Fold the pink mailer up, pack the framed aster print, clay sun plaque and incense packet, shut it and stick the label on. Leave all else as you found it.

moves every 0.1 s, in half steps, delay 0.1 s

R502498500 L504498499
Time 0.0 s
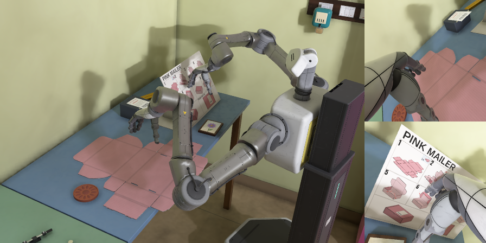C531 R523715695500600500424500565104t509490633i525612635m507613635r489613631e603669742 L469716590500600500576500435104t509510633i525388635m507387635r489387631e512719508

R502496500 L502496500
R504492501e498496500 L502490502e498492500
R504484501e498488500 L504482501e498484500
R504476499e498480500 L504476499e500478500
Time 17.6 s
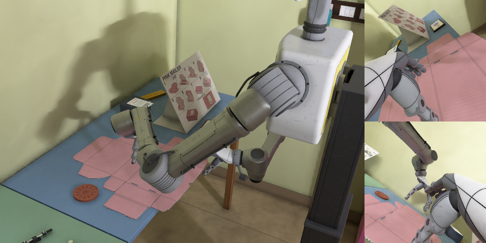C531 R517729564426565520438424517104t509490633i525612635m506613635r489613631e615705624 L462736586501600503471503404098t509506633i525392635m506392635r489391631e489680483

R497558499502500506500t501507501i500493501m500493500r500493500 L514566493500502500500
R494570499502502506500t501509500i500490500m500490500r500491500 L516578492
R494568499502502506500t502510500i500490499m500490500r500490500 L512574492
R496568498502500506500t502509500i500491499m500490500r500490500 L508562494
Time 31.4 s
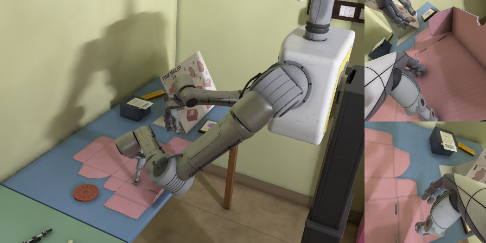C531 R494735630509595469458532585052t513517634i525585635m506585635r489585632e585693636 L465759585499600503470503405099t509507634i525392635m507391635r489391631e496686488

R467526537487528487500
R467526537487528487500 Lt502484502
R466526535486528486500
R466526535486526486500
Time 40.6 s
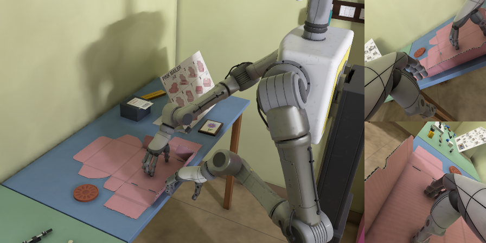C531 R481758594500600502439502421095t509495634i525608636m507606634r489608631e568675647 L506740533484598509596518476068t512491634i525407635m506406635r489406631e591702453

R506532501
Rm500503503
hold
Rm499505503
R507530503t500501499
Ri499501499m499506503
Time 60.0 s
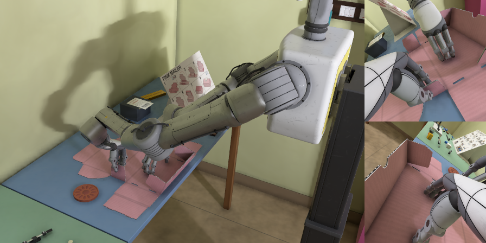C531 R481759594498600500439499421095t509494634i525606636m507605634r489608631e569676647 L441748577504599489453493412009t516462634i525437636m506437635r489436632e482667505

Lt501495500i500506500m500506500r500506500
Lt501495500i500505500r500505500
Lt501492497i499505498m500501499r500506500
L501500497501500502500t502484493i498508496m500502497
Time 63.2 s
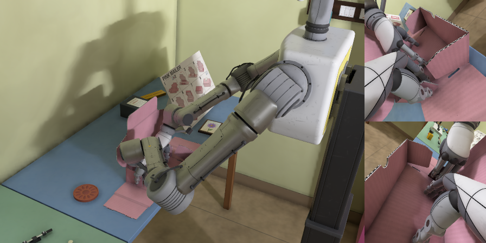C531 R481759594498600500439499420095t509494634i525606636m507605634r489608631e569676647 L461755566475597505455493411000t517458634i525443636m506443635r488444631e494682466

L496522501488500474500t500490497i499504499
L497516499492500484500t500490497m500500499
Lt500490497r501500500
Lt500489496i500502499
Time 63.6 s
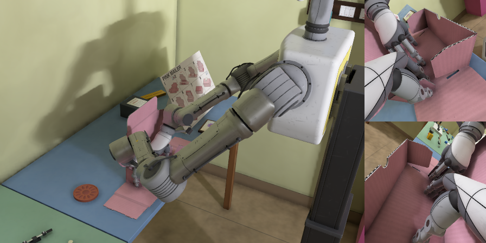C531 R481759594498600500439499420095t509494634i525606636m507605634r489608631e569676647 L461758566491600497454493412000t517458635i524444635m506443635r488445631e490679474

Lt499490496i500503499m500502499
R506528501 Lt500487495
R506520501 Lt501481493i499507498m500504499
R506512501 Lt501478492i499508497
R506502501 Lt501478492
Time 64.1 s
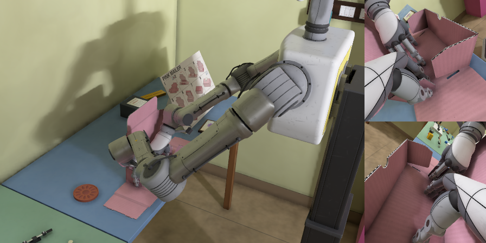C531 R481759594499600500439499420095t509495634i525607636m507605634r489608631e569676647 L461758566492600497454493412000t517458634i525444635m506443634r489444631e490679474

R506488501 L499514496496500498500t501479492m500504498
R506454498t500500499 L498516497492500488500t502479492i498510496r499501499
R507416496e496462534 L496518498487500477500t502480492
R509402499501502497500 L494520499484500472500t502479492
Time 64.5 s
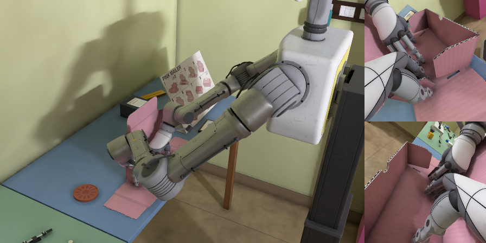C531 R482754594501600502439502421095t510496634i525607636m506607636r489608631e569675649 L461758566496600495454493412000t517458634i525444635m507444634r489444631e489679476

R511406502501506497500t500501500i500499500m501499500r500498500 L497522499484500472500t502479492
R514428514501518494500t501505501i500496500m501496500r500494500 L499520498489502483500t502479492
R518454524502530489500t501508501i500493500m500492500r500491500 L501520497494502492500t502479492
R522476529502536489500t502510501i500491500m500490500r500490500 Lt502479492
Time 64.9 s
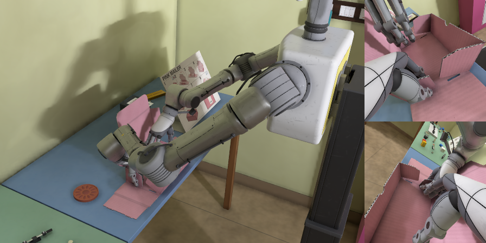C531 R484735595503600503434504425092t510497634i525605636m507606636r489605631e572668657 L461758566511598487452494412000t517458634i526444635m507444633r488444630e486676486

R521486532503536491500t502510500i500490500m500489500r500490500 Lt502479492
R521492532502534489500t501509500i500490500m500489500r500490500 Lt502479492
R519494533502534489500t501508500i500491500m500495500r500495500 Lt502479492
R520494530503536491500t500502500i500497500m500495500r500496500 Lt502479492
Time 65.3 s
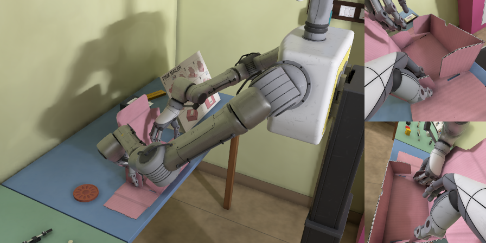C531 R490731601511599503417511445067t512509634i525593636m507592636r489592631e578669660 L461758567511599487452494412000t517458634i526444635m507445633r488444630e486676486

R520492530503536491500t500502500i500498500 Lt502479492
R521492532503534491500t500500499m500499500 Lt502479492
R519492533503534491500t500507499i500495499m500498499 Lt502479492
R519492533503534491500t500501500i500499500m500500499 Lt502479492
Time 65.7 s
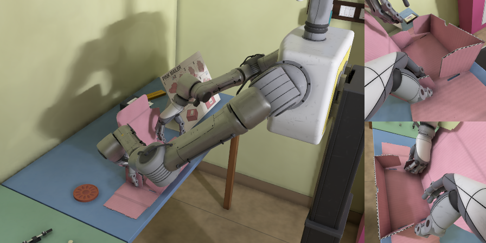C531 R495729608519598501406518470059t512513634i525588636m507588636r489588631e584671661 L461758567511599487452494412000t517458634i526444635m507445633r488445630e486676486

R521494532505534489500 Lt502479492
R520494530502536489500 Lt502479492
R518492531502536489500 Lt502479492
R519492533503534491500 Lt502479492
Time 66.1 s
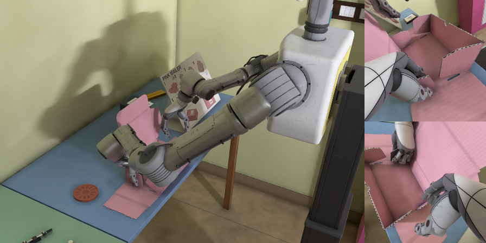C531 R499727615526597496403525496057t513514634i525587636m507588635r489588631e588672662 L461758567511599487452494412000t517458634i526444635m507445633r488445630e486676486

R519496533503534491500 Lt502479492
R518500531502534489500 Lt502479492
R516502531502534489500 Lt502479492
R514508532501534490500 Lt502479492
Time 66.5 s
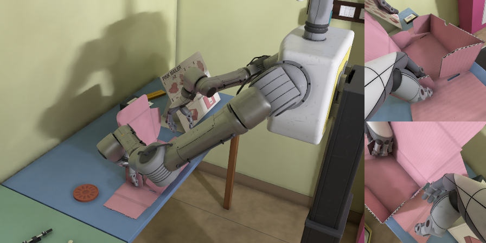C531 R504726622531595490408532522057t513514634i525587636m507588635r489588631e591673662 L461758567511599487452494412000t517458634i526444635m507445633r488445630e486676486

R512514533499536491500e507502500 Lt502479492
R509520532497536492500 Lt502479492
R507522532496534491500 Lt502479492
R508522531496534491500 Lt502479492
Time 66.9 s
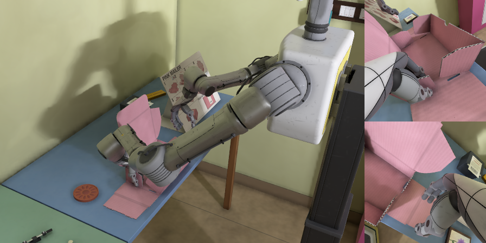C531 R507728629533592481420538545057t513514634i525587636m507588635r489588631e593674662 L461758567511599487452494412000t517458634i526444635m507445633r488445630e486676486

R509522532497536492500 Lt502479492
R508524531497536492500 Lt502479492
R508524531497534492500 Lt502479492
R508522533497534492500 Lt502479492
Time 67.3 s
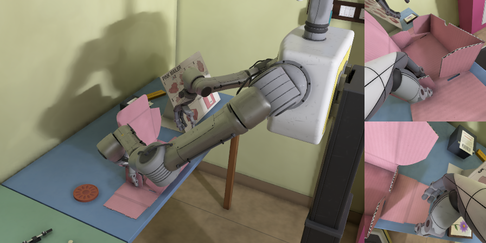C531 R509733635532589468437545563057t513514634i525587636m507588635r489588631e595676660 L461758567511599487452494412000t517458634i526444635m507445633r488445630e486676486

R509524532496534491500 Lt502479492
R508524531496536491500 Lt502479492
R508522531497536492500 Lt502479492
R509522532497534492500 Lt502479492
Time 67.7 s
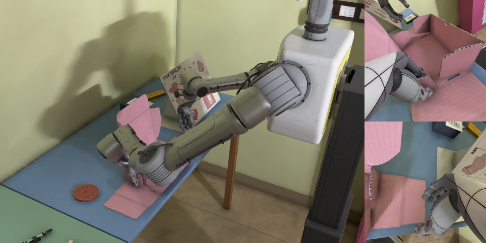C531 R511738642528586457459551576057t513514634i525587636m507588635r489588631e596679659 L461758567511599487452494412000t517458634i526444635m507445633r488445630e486676486

R511524531497534492500 Lt502479492
R511524531497536492500 Lt502479492
R509520528497532492500e499504498 Lt502479492
R504512517498520497500e497500502 Lt502479492
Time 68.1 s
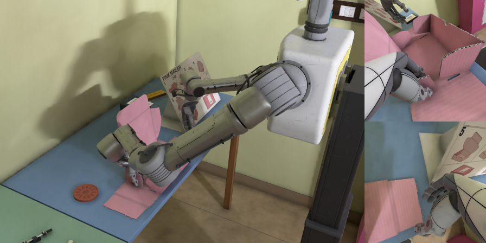C531 R513743648520583448484555582057t513514634i525587636m507588635r489588631e597681657 L461758567511599487452494412000t517458634i526444635m507445633r488445630e486676486

R500504507 Lt502479492
R500500500502500499500 Lt502479492
Lt502479492
L502520496494500494500t502479492
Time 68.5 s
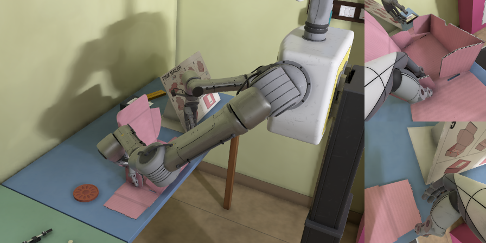C531 R514745651517582446492556583057t513514634i525587636m507588635r489588631e597681657 L461758567511599487452494412000t517458634i526444635m507445633r488445630e486676486

Lt502479492
Lt502479492
Lt502479492
Lt502479492
Lt502479492
R501498497 Lt502479492
Lt502479492
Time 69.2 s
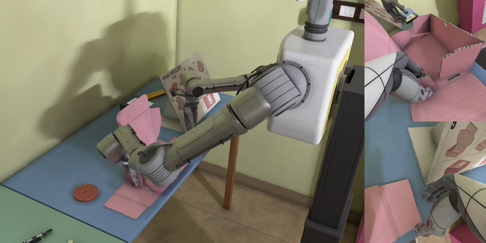C531 R514745650517583446492555583057t513514634i525587636m507588635r489588631e597681657 L461758567511599487452494412000t517458634i526444635m507445633r488445630e486676486

Lt502479492
Lt502479492
Lt502479492
R499508498 Lt502479492
R499522496 Lt502479492
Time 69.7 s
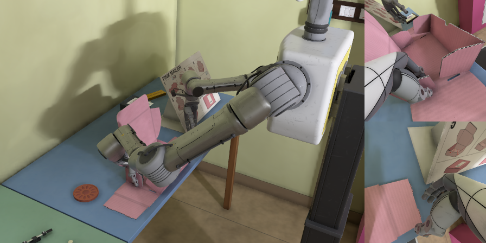C531 R514745650517583446492555583057t513514634i525587636m507588635r489588631e597681657 L461758567511599487452494412000t517458634i526444635m507445633r488445630e486676486

R498528494 Lt502479492
R498526494 Lt502479492
R499524496 Lt502479492
R499520498 Lt502479492
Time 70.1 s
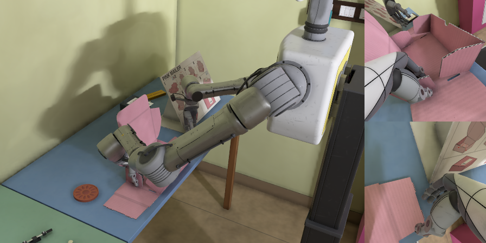C531 R514750649517582446492556583057t513514634i525587636m507588635r489588631e596683655 L461758567511599487452494412000t517458634i526444635m507445633r488445630e486676486

R499518498 Lt502479492
R499516498 Lt502479492
R497514495 Lt502479492
R493508490 Lt502479492
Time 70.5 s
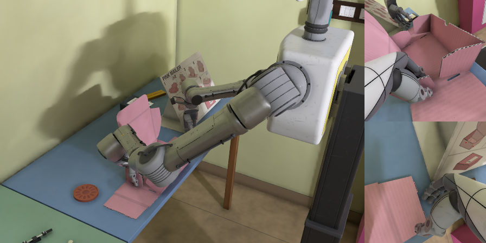C531 R514754649517583446492556583057t513514634i525587636m507588635r489588631e596684654 L461758567511599487452494412000t517458634i526444635m507445633r488445630e486676486

R491502482 Lt502479492
R491502479 Lt502479492
R492498484497500499500i500503500 Lt502479492
R494490487i501502500 Lt502479492
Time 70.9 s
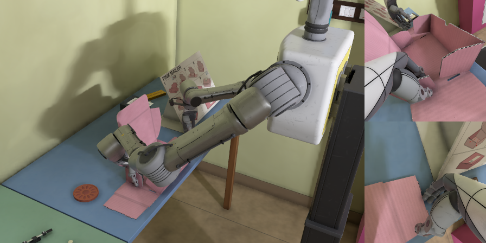C531 R512754646517583447492555583057t513514634i524588635m507588635r489588631e595685653 L461758567511599487452494412000t517458634i526444635m507445633r488445630e486676486

R495482489496500501500i502500500 Lt502479492
R494476492496498501500i502496500 Lt502479492
R493472493496498501500 Lt502479492
R492472491496500501500i503492500 Lt502479492
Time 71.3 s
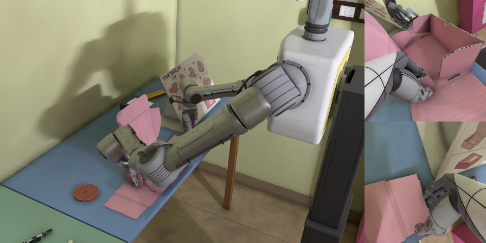C531 R512751645517582445493556582060t513514634i524594635m507588635r489588631e595684653 L461758567511599487453494412000t517458634i526444635m507445633r488445630e486676486

R491472489494500502500i503490500 Lt502479492
R490470485493498500500i503489500 Lt502479492
R489468483i503488500 Lt502479492
R487470480494498502500i502487499 Lt502479492
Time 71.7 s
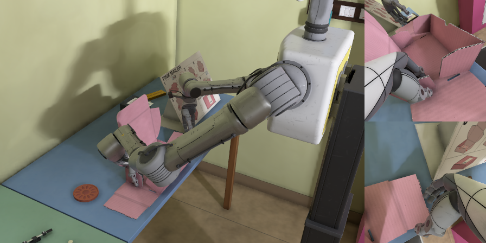C531 R512745644517581443494558581060t513514634i524593635m507588635r489588631e594683654 L461758567511599487453494412000t517458634i526444635m507445633r488445630e486676486

R487472477494498502500i502488499 Lt502479492
R488472474493498500500e486490504 Lt502479492
R486472476e485490503 Lt502479492
R488470482494498499500i499504501 Lt502479492
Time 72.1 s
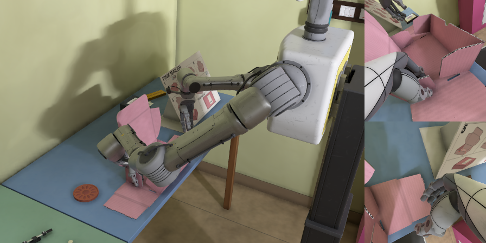C531 R509738640517579441493561579054t513514634i527580635m507588635r489588631e592682655 L461758567511599487453494412000t517458634i526444635m507445633r488445630e486676486

R491470479496498501500i498507501 Lt502479492
R491472475497498507500 Lt502479492
R490474471498496511500i499503500 Lt502479492
R493476468496496512500 Lt502479492
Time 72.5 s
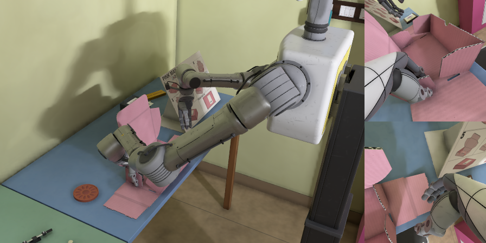C531 R507731635515578439490562578057t513514634i525586636m507588635r489588631e591681655 L461758567511599487452494412000t517458634i526444635m507445633r488445630e486676486

R493476468496496512500i500501500 Lt502479492
R492476469497496514500 Lt502479492
R493482476498498511500 Lt502479492
R497492488 Lt502479492
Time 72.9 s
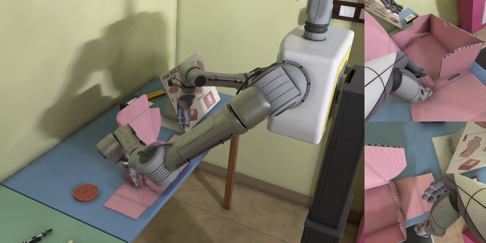C531 R505726628509578438481562576057t513514634i525587636m507588635r489588631e593683654 L461758567511599487452494412000t517458634i526444635m507445633r488445630e486676486

R498498497 Lt502479492
Lt502479492
Lt502479492
R507504517501500497500 Lt502479492
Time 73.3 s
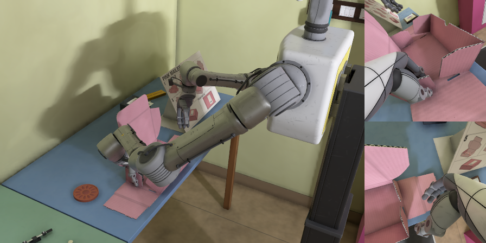C531 R505725627509578438481562576057t513514634i525587636m507588635r489588631e593683653 L461758567511599487452494412000t517458634i526444635m507445633r488445630e486676486

R521510549506502491500 Lt502479492
R530512574511504488500 Lt502479492
R533514582511504488500 Lt502479492
R529524572510504486500 Lt502479492
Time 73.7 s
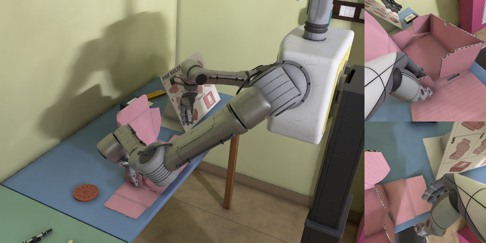C531 R510727639512580442486560579057t513514634i525587636m507588635r489588631e595681656 L461758567511599487452494412000t517458634i526444635m507445633r488445630e486676486

R524542558509504489500 Lt502479492
R517562539507502493500 Lt502479492
R504578514e498512489 Lt502479492
R497566499 Lt502479492
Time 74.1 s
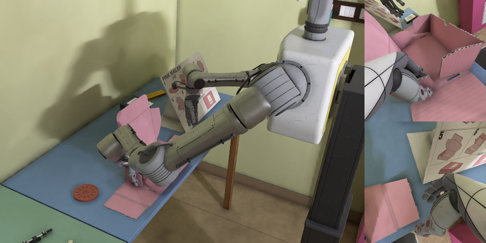C531 R515736650517582445492557582057t513514634i525587636m507588635r489588631e598680659 L461758567511599487453494412000t517458634i526444635m507445633r488445630e486676486

R497532495 Lt502479492
Lt502479492
R499500498 Lt502479492
Lt502479492
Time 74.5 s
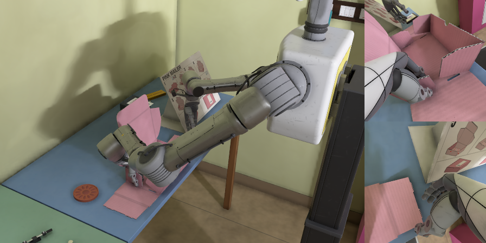C531 R514744650517582446492556582057t513514634i525587636m507588635r489588631e597681657 L461758567511599487452494412000t517458634i526444635m507445633r488445630e486676486

R497510499 Lt502479492
R496526498502498499500 Lt502479492
R497534495502496499500 Lt502479492
R498532497 Lt502479492
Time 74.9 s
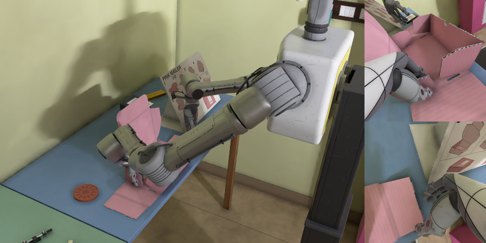C531 R514747650518582446491556583057t513514634i525587636m507588635r489588631e597682656 L461758567511599487453494412000t517458634i526444635m507445633r488445630e486676486

R499528498 Lt502479492
R499524498 Lt502479492
R497518495 Lt502479492
R494508492500500500500 Lt502479492
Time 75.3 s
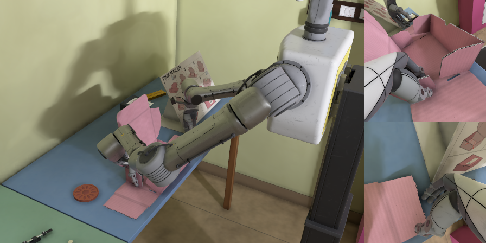C531 R514754649518583447490556583057t513514634i525587636m507588635r489588631e596684654 L461758567511599487452494412000t517458634i526444635m507445633r488445630e486676486

R494502487 Lt502479492
R493502486 Lt502479492
R492502484i501502500 Lt502479492
R493502483i501503500 Lt502479492
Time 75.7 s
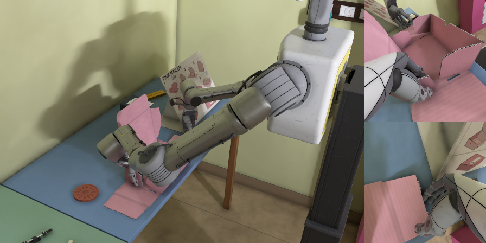C531 R513754647518583447490555583056t513514634i524586635m507588635r489588631e595684653 L461758567511599487453494412000t517458634i526444635m507445633r488445630e486676486

R493498486 Lt502479492
R496488491497500499500 Lt502479492
R498480497 Lt502479492
R497476499496500501500 Lt502479492
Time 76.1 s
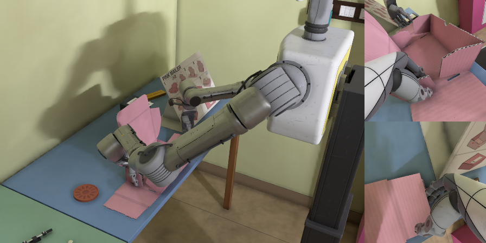C531 R512753645518582446491556582058t513514634i525589635m507588635r489588631e594685652 L461758567511599487452494412000t517458634i526444635m507445633r488445630e486676486

R498474497 Lt502479492
R497472495496498498500i500499500 Lt502479492
R496472493496498498500 Lt502479492
R494472492497500499500 Lt502479492
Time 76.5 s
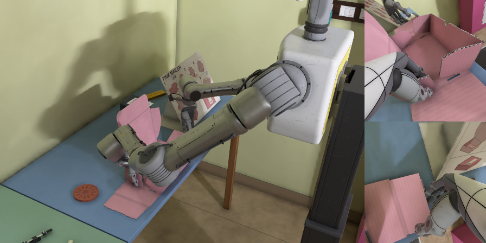C531 R511747644519581444490558581058t513514634i525589635m507588635r489588631e594684653 L461758567511599487453494412000t517458634i526444635m507445633r488445630e486676486

R493472490496500501500i499498500 Lt502479492
R492470488494500499500e488488508 Lt502479492
R490470485 Lt502479492
R489472483497500499500i500498500 Lt502479492
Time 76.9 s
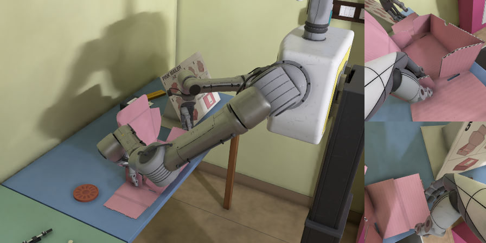C531 R510740642519579442490560579058t513514634i524588635m507588635r489588631e593682655 L461758567511599487452494412000t517458634i526444635m507445633r488445630e486676486

R489470481 Lt502479492
R489470481496500498500i500497500 Lt502479492
R491472479496500501500 Lt502479492
R491474475496498508500 Lt502479492
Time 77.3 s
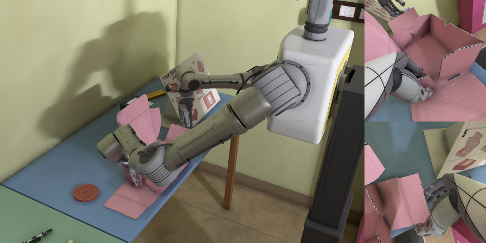C531 R508734638519578440491562578057t513514634i524588635m507588635r489588631e591681655 L461758567511599487452494412000t517458634i526444635m507445633r488445630e486676486

R493476471498496511500 Lt502479492
R493476468496496512500i501497500 Lt502479492
R492474467496496512500 Lt502479492
R492474467496496512500 Lt502479492
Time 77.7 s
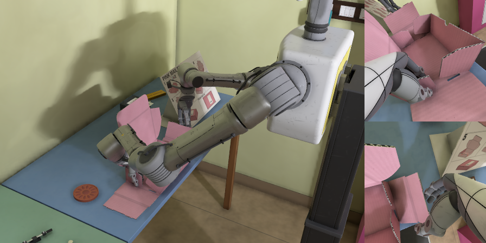C531 R506728632514578439484563576057t513514634i525587635m507588635r489588631e592682654 L461758567511599487452494412000t517458634i526444635m507445633r488445630e486676486

R495482474497498509500 Lt502479492
R497492488 Lt502479492
R498498497498500501500i499498500 Lt502479492
Lt502479492
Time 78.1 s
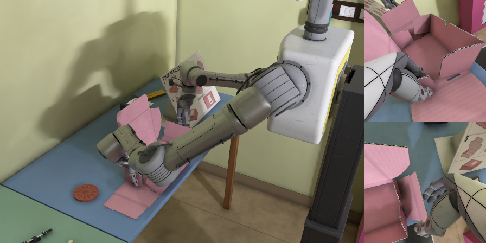C531 R505725627510578438479563575057t513514634i525587636m507588635r489588631e593683653 L461758567511599487452494412000t517458634i526444635m507445633r488445630e486676486

R500500500 Lt502479492
R501500494505496504500t500498500i500502500m500502501r500502500 Lt502479492
R503498483511492509500 Lt502479492
R505498475514490514500t500497500i500503500m500503500r500503500 Lt502479492
R506500472516490516500t499497500i500504500m500503500r500503500 Lt502479492
